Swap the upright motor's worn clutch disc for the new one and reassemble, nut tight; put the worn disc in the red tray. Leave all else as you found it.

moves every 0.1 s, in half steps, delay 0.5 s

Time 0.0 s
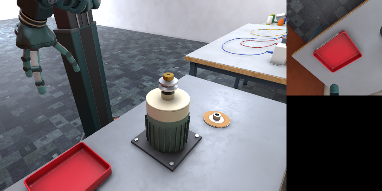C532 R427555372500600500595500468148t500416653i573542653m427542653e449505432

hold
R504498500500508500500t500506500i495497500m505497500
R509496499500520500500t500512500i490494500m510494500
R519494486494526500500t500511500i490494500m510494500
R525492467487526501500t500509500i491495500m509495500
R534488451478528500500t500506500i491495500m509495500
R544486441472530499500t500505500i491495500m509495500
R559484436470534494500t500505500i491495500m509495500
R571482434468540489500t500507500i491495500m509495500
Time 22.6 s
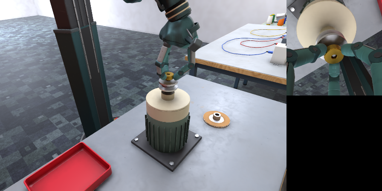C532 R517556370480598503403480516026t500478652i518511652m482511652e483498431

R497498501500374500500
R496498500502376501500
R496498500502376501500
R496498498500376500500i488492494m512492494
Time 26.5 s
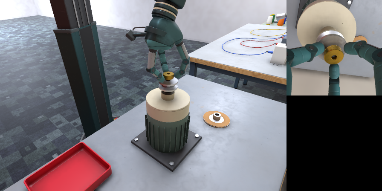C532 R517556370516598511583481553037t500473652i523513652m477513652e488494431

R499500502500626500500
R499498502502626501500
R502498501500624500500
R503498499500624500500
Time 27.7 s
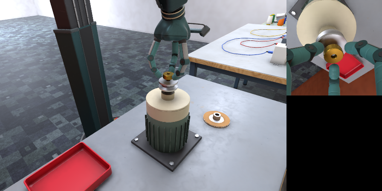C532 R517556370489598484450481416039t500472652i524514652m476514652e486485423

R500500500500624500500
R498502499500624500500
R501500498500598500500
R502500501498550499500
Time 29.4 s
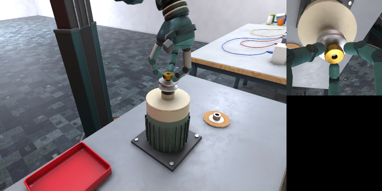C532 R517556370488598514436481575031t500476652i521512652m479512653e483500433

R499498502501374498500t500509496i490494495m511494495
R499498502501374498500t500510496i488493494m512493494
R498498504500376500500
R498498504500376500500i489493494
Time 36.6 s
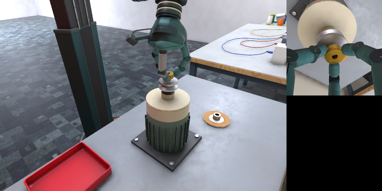C532 R517556370505598518528481594026t500479652i519511652m482510651e486498433

R499500502500500500500i488492494m511492494
Ri488492494m511492494
R499498502i488492494m511492494
Ri488492494m511492494
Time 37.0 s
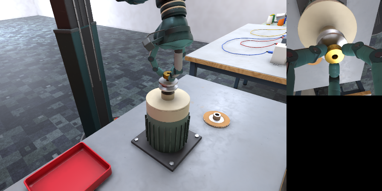C532 R517555370495598518474481595026t500479652i519511652m482511651e484500434

Rt500509496i490493495m510493495
R500496500500502500500t500504498i496497498m504497498
R498494499500504500500t500499500i501500500m499500500
R498494499500504500500t500499500
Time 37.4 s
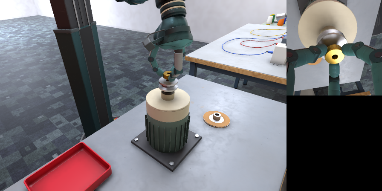C532 R517556370495598517474482595026t500479652i519511652m482511651e484500434

R498496499500508500500t500498500i501501500m499501500
R497500501502544501500t500498500i502501500m499501500
R497504503502588501500t500497500m498501500
R497504501500616500500
R497502501500622500500
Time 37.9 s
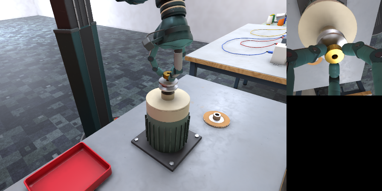C532 R517555370495598518475482595028t500478652i520511652m481511652e484500434

R499500502500622500500t500499500i501501500
R499500502499622502500t500499500m499501500
R499500502499624502500t500498500
R499498502500624500500i501501500
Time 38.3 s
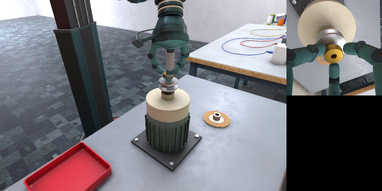C532 R517555370503598519516481597034t500475652i522513652m478512652e485499434

R501498503500622500500m499501500
R501500503500620500500
R499500502500584500500
R497498501502536501500
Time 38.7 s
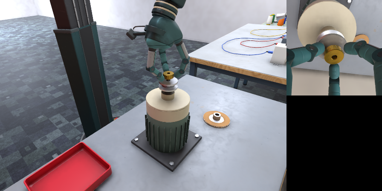C532 R516555370516598509585481550036t500474652i523513652m477513652e488494431

hold
R500500500500500500500
hold
R500500500
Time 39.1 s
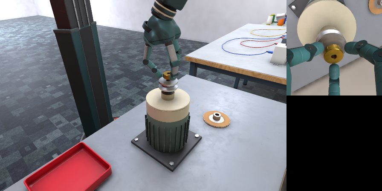C532 R517555370518598494593481469038t500472652i524514652m476514652e491485425

hold
hold
Rt500503500i497498500m503498500
R501500498500498500500t500509500i492495500m508495500
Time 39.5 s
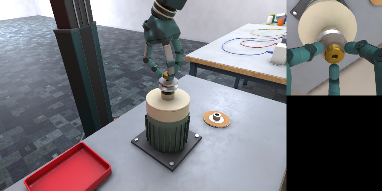C532 R516555370517598493591482462039t500472652i524514652m476514652e491483424

R501500498500494500500t500511500i490495500m509495500
R500500500500486500500t500501500i498499500m502499500
R501500498500448500500t500502498i494497497m504497497
R501500498500406500500t500507496i489494493m510494494
R501500498500382500500t500511495i486492492m513492493
R501500498500378500500m512493494
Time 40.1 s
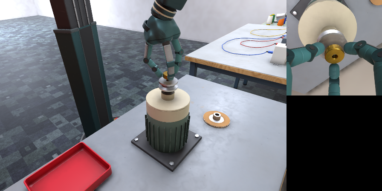C532 R516555370517598493591482462033t500475652i521512652m479512652e491483424

R501498498500376500500
R501498498498376499500t500509496
R501498498500376500500
R503500499500378500500
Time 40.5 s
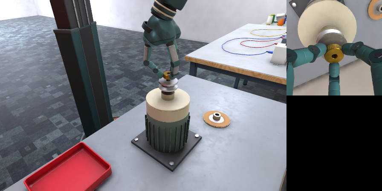C532 R517555370519598500598481496027t500477652i519511652m482511652e491486426

R503498499500378500500
R502496501500384500500
R500496500498426499500
R498498499
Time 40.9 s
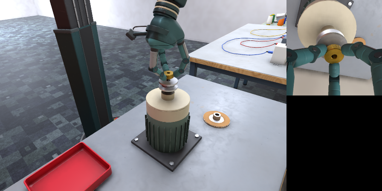C532 R517555370514598513573481566026t500478651i518511652m482510651e488495431

R498498499500496500500
hold
hold
R500488500
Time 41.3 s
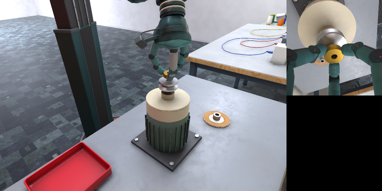C532 R517555370497598519487481597026t500478651i518511651m482510651e485499434

R497476501
R487464505500502500500
R471464512500508500500i489492494m511493494
R448484521500514500500
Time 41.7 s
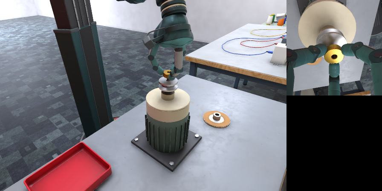C532 R517554370495598518474481595026t500478651i518511651m482510651e484500434

R427514530500518500500
R417542532503522499500i489492494m511493494
R419560533502522501500i489492494m511493494
R424572531502522501500i489492494m511493495
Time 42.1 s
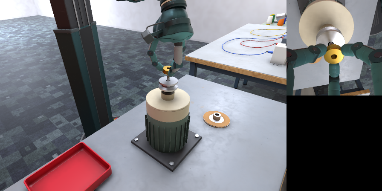C532 R516550370495598518475482595026t500478651i518510651m482510651e484500434

R429578531500520500500i489492494m511493495
R432578528500520500500i489492494m510492495
R433580526499520502500i489492494m511492494
R438574524499518502500i489492494m511492494
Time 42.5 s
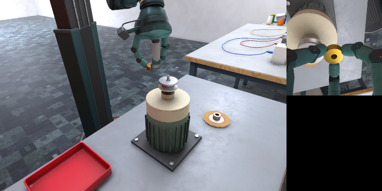C532 R503552375498598518487482597026t500478651i518511651m482510651e476509440

R445566522500516500500i489492494m511492494
R461546516500512500500i489492494m510492494
R476530511500508500500t500508497i491493496m508493496
R490514504t500507497i493494496m507494496
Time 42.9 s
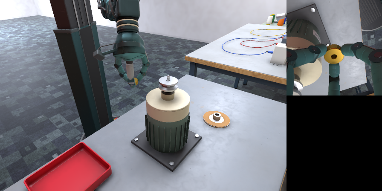C532 R488567381501598519502481598026t500478651i518511651m482510651e467517450

Rt500508497i492493496m508493496
Rt500509496i490492494m510492495
Rt500510496i489491494m510492495
Ri489491494m510492495
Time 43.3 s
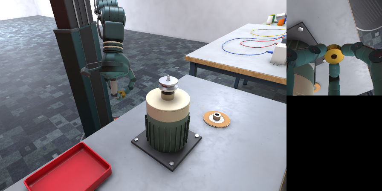C532 R476581386503598519513481597026t500478651i518511651m482510651e462521456

R500504500i489491495m510492495e500506500
R500516500i489491495m510492495e500518500
R500532500i489491494m510492494e500534500
R500544500i489491494m510492495e500542500
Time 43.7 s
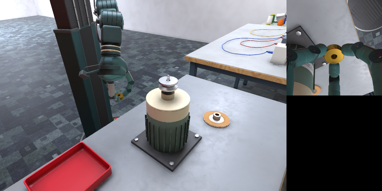C532 R475583386503598519515481597026t500478651i518511651m482510651e461521457

R500554500i489491494m510492495e500544500
R500552500i489491494m510492495e500542500
R500546500i489491494m510492495e500542500
R500540500i489491494m510491495e500542500
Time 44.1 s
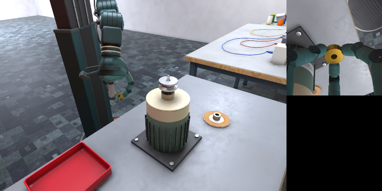C532 R475584386503598519515481597026t500478651i518511652m482510651e461523457

R500538500i489491494m510491495e500542500
R500540500i490491494m510491495e500542500
R500540500i490491494m510491495e500542500
R500540500i490491494m510491495e500542500
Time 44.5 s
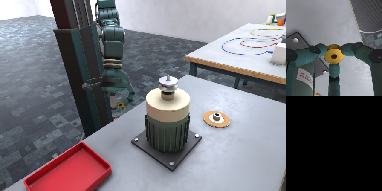C532 R475595386503598519514481597026t500478651i518511652m482510651e461532457

R500540500i490491494m510491495e500544500
R500544500i490491494m510491494e500544500
R500544500i490491494m510491494e500544500
R500542500i490491494m510491494e500544500
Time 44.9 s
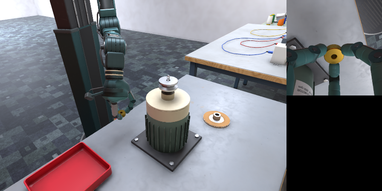C532 R475602386503598519515481597026t500478651i518511652m482511651e461540457

R500536500i490490494m510491495e499544502
R500528500i490490494m509491495e499542502
R499516502i490490494m509491495e499526502
Ri490490494m510491494
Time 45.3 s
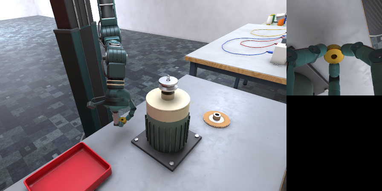C532 R475612386503598519514481597026t500478651i518511651m482511652e461549457

Ri490490494m510491494
R500502500i490490494m510491494
Ri490490494m509491495
Ri490491495m509491495
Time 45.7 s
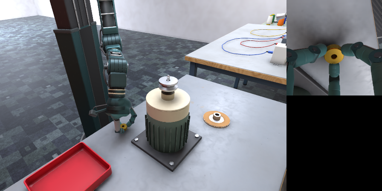C532 R475620386503598519515481597026t500478651i518511651m482510651e461558457

Rt500504498i495495498m504496498
R502500501500498500500t500499500i500500501m500500501
R502498501i501500500m499500500
R500498500500498500500t500498500i501501500m499501500
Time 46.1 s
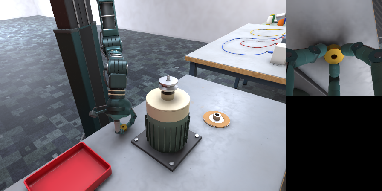C532 R475621386503598518515481597026t500478651i518511651m482510651e461559457

R500492500t500498500i502501499m498501499
R500480500499502502500t500497500i503502499m497502499
R500458500t500491500i508505500m491505500
R503434499t500485501i513508501m487508501
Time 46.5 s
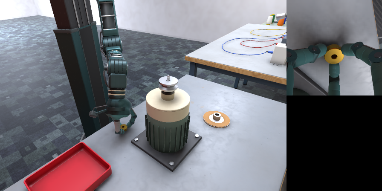C532 R475621386503598519514481597027t500477651i519511652m481511652e461559457

R508416497500498500500t500483501i516509501m484509501
R518406494498496499500
R526402489498494499500
R536400487497494501500
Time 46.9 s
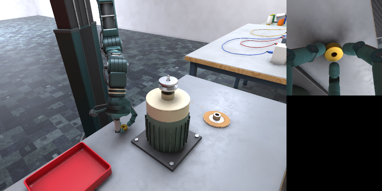C532 R475619386503598519513481597031t500475652i521512652m480512652e461560457

R539400484497492501500t500499500
R541400485496492500500
R541398485496490500500
R543400486496490500500
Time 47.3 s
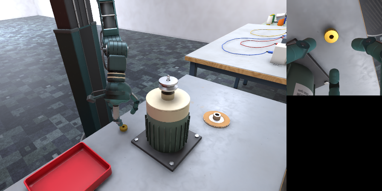C532 R476605386502598518514482597063t500459653i534520653m466520652e463559455

R546402483496490500500
R552404480494490500500
R559412477494490500500
R569422475491488501500
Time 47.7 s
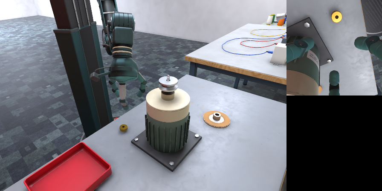C532 R484581383501599514508486599072t500456653i538522653m462522652e468554447

R577440472491486501500
R585462468489484500500
R574492473490486498500
R553522481493492497500
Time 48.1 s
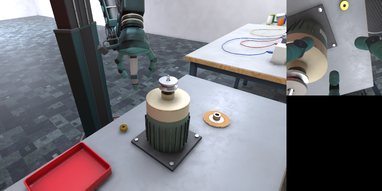C532 R494561379500600510501490600072t500455653i538522653m462522652e475545437

R529550488496496498500
R510570496498498499500
R500566500
R497550501
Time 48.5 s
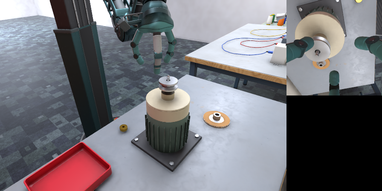C532 R509548373499600504491496600072t500455653i538522653m462522652e486534431

R498526499
hold
R500502500
hold
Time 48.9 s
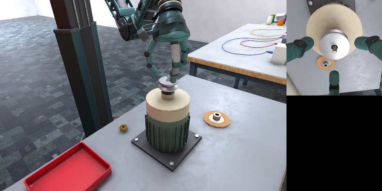C532 R517554370499600501487499599072t500455653i538522653m462522652e487536434

Rt500501500i499500500
Rt500506500i495497500m505497500
Rt500512500i490494500m510494500
Rt500512500i489494500m510494500
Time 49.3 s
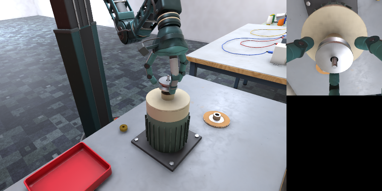C532 R517563370500600500487500599072t500455653i538522653m462522652e486539436

Rt500507500i490494500m510494500
Rt500504499i495497499m504497499
Rt500508497i490494496m509495497
Rt500514495i484491493m515491494
Rm515491494
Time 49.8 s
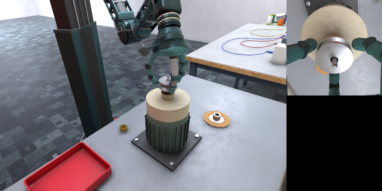C532 R517563370500600500487500599058t500463653i533519653m467519652e486539436

R500492500t500512496
R500480500
R500456500
R499434502
R500428511
R500442526500498500500
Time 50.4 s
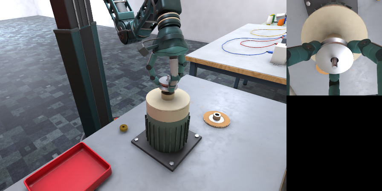C532 R517563370500600500487500599047t500468652i528516652m472516652e486539436

R503470549500494500500
R504502573500490500500
R504536588502488501500
R504558588502488501500
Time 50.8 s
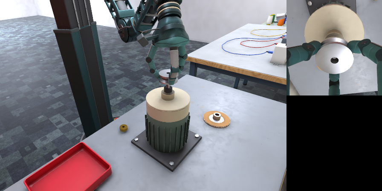C532 R517555370500600500487500599047t500468652i528516652m472516652e487536434

R505574580500488500500
R504582573500488500500
R503588566502488501500
R502590564502488501500
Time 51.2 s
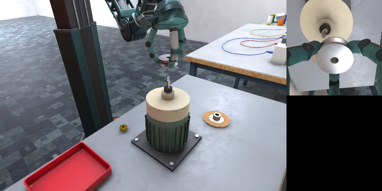C532 R517549379500600499483501599047t500468652i528516652m472516652e489538436

R502592562500488500500
R502592562500490500500
R502592562501490498500
R502592562501490498500
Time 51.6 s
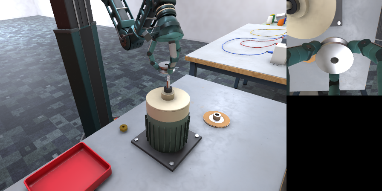C532 R518563396500600499474501597047t500468652i528516652m472516652e484551451

R502592557500490500500
R502592551500490500500
R501594539500492500500
R501594524
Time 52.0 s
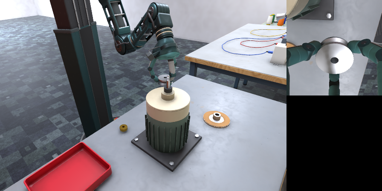C532 R519582409500600500466500594047t500468652i528516652m472516652e475560467

R500580511
R501560503
R500540500
R500524500
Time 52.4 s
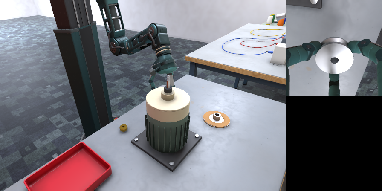C532 R519602421500600500460500592047t500468652i528516652m472516652e466565479

R500510500
R500502500
hold
Ri486491494m513491494
